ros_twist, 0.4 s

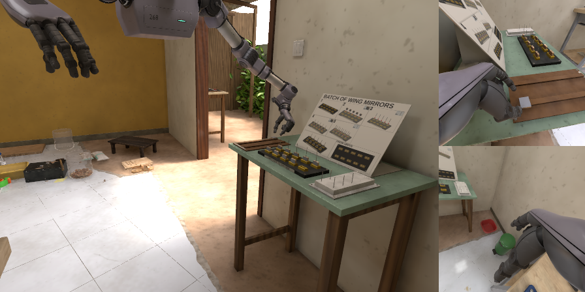R 455 -448 375, -8 16 -98, 93 37 -1, 96, tips 15 -12 123, 26 105 124, 5 106 125, -16 106 122, -40 102 103. L 219 576 32, -14 -51 -85, -99 12 9, 22, tips 15 -21 124, 23 -72 126, 5 -44 74, -11 -40 66, -27 -38 59. Base. Camera 1042 -566 384, -72 62 -30, 65 76 1

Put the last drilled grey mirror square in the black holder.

right_twist: {linear: {x: 0.000, y: 0.000, z: 0.000}, angular: {x: 0.00, y: 0.00, z: 0.00}}
right_gripper: {position: 0.096}
right_thumb: {thumb_x: 0.000, thumb_y: 0.000, thumb_z: 0.000}
right_index: {index_x: 0.000, index_y: 0.000, index_z: 0.000}
right_middle: {middle_x: 0.000, middle_y: 0.000, middle_z: 0.000}
right_ring: {ring_x: 0.000, ring_y: 0.000, ring_z: 0.000}
right_little: {little_x: 0.000, little_y: 0.000, little_z: 0.000}
left_twist: {linear: {x: -0.003, y: -0.005, z: -0.008}, angular: {x: -0.01, y: -0.02, z: 0.01}}
left_gripper: {position: 0.022}
left_thumb: {thumb_x: 0.000, thumb_y: -0.003, thumb_z: 0.000}
left_index: {index_x: 0.000, index_y: 0.003, index_z: 0.000}
left_middle: {middle_x: 0.000, middle_y: 0.000, middle_z: 0.000}
left_ring: {ring_x: 0.000, ring_y: 0.000, ring_z: 0.000}
left_little: {little_x: 0.000, little_y: 0.000, little_z: 0.000}
cmd_vel: {linear: {x: 0.000, y: 0.000}, angular: {z: 0.000}}
